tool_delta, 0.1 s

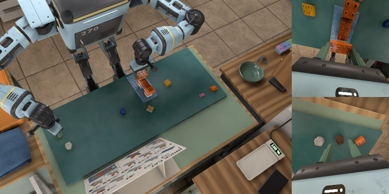R -383 1148 406, 0 100 1, -83 -1 56, 49. L 24 1099 719, 1 100 1, -85 1 -53, 62. Base. Camera 2019, 4 88 47, 100 -4 0

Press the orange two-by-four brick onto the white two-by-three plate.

R500500500 L501501506500500500488 B500500500
